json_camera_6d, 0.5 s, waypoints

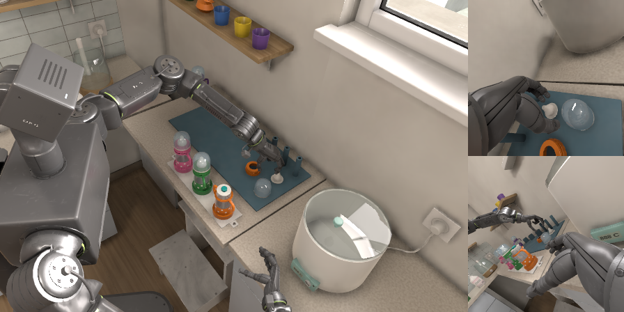R 53 298 1020, -74 -41 53, 67 -51 54, 76, tips 13 -5 105, 18 83 105, 3 84 105, -10 84 102, -24 84 88. L 120 48 1256, -6 70 71, -100 -8 -1, 44, tips 13 -11 104, 20 -67 105, 5 -67 105, -8 -34 55, -18 -33 50. Base. Camera 1028, 5 -69 -72
{"right": {"position": [0.053, 0.298, 1.020], "rotation": [-0.049, -0.756, -0.652, 0.674, -0.507, 0.537], "gripper": 0.076, "thumb": [0.013, -0.005, 0.105], "index": [0.018, 0.083, 0.105], "middle": [0.003, 0.084, 0.105], "ring": [-0.010, 0.084, 0.102], "little": [-0.024, 0.084, 0.088]}, "left": {"position": [0.120, 0.048, 1.256], "rotation": [-0.050, 0.711, -0.701, -0.997, -0.080, -0.011], "gripper": 0.044, "thumb": [0.013, -0.011, 0.104], "index": [0.020, -0.067, 0.105], "middle": [0.005, -0.067, 0.105], "ring": [-0.008, -0.034, 0.055], "little": [-0.018, -0.033, 0.050]}, "base": [0.000, 0.000, 0.000]}

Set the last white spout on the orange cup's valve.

{"right": {"position": [0.054, 0.298, 1.020], "rotation": [-0.048, -0.756, -0.653, 0.674, -0.507, 0.537], "gripper": 0.076, "thumb": [0.013, -0.006, 0.105], "index": [0.018, 0.083, 0.105], "middle": [0.003, 0.084, 0.105], "ring": [-0.010, 0.084, 0.102], "little": [-0.024, 0.084, 0.088]}, "left": {"position": [0.164, 0.045, 1.303], "rotation": [-0.040, 0.716, -0.697, -0.998, -0.063, -0.008], "gripper": 0.044, "thumb": [0.013, -0.011, 0.104], "index": [0.020, -0.067, 0.105], "middle": [0.005, -0.067, 0.105], "ring": [-0.008, -0.034, 0.054], "little": [-0.018, -0.033, 0.050]}, "base": [0.000, 0.000, 0.000]}
